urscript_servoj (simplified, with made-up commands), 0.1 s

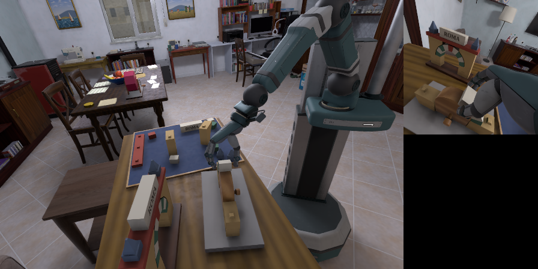R joints 43 30 101 6 37, 552 -415 169, 40 13 -91, 31 -95 0, 54, tips 15 12 125, 21 80 126, 5 80 125. Torso joints 636. Base. Camera 1025 -301 589, -79 -30 -53, -30 95 -9
servoj([0.7503, 0.5232, 1.7573, 0.1028, 0.6516])
rq_move(113)
set_thumb([0.015, 0.012, 0.125])
set_index([0.021, 0.080, 0.126])
set_middle([0.005, 0.080, 0.125])
set_torso([0.636])
set_base([0.000, 0.000, 0.0000])

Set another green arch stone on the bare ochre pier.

rq_move(104)
set_thumb([0.015, 0.010, 0.125])
set_index([0.021, 0.082, 0.125])
set_middle([0.005, 0.082, 0.125])
set_base([0.000, 0.000, 0.0004])
